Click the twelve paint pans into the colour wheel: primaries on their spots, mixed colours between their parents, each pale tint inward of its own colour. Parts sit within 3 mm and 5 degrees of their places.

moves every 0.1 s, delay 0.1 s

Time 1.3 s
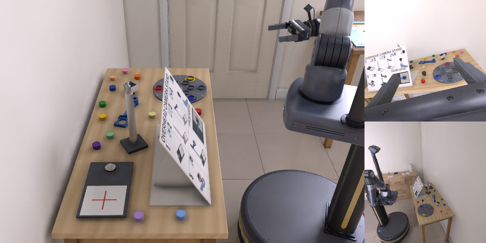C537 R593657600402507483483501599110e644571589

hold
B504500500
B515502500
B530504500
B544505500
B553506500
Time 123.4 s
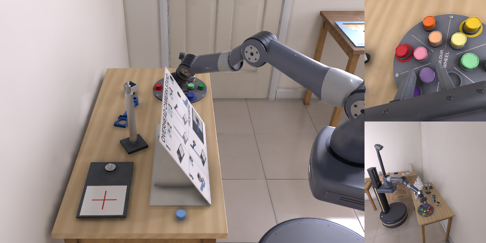C537 R490720602471578556589500545040e563633519

R515464480
R520465473499501500500
R524468466498500499500
R526471461
R526472456499499499500
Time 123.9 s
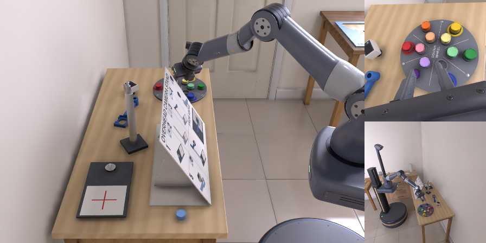C537 R499703590473579556590500544040e567607512

R525474451498497499500
R524476446498495500500
R521478442499494500500
R516480439499493500500
R511482437499491500500
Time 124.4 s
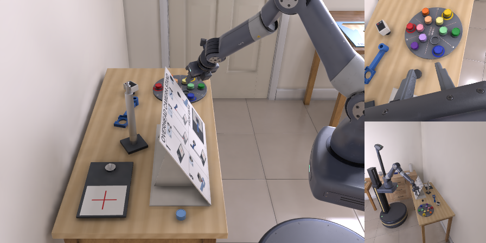C537 R511689562469580552586500551040e578581497

R506485436500490500500
R501488434500489499500
R498491434500489499500
R497495433500490499500
R498498434499491499500
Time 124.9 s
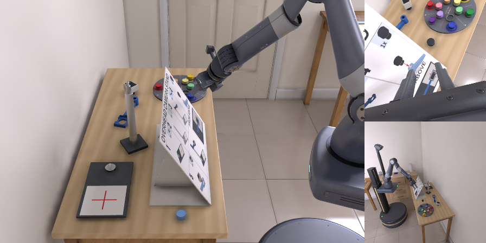C537 R513681527460580546575500566040e586568478

R498500434499492499500
R500503434499493499500
R502505434500493498500
R504505434500494499500
R506506435499495499500
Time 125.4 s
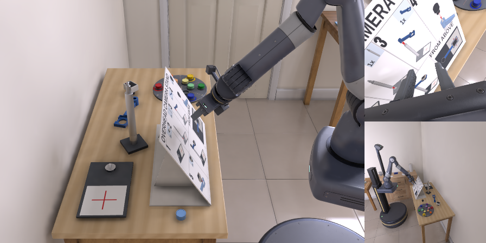C537 R513681490456581539565498576040e588565463

R507507436499494499500
R506509436500494499500
R503511436500494500500
R499514436500493501500
R493518438500493502500
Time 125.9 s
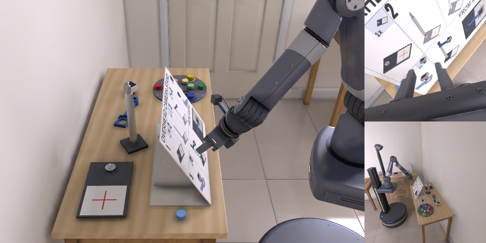C537 R515686454452581535556497583040e587566446

R487522442499494502500
R482529448499497502500
R477537459499502502500
R474541479500507502500
R476539503500512502500
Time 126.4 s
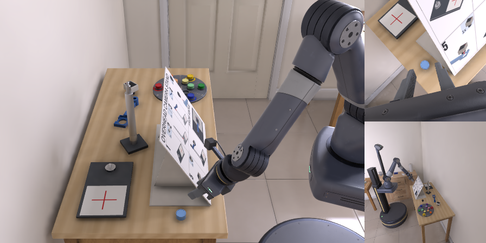C537 R507700424447579532551499586040e575581427

R481534517500514501500
R487528520500512501500
R493518515500507501500
R498507507500503500500
hold
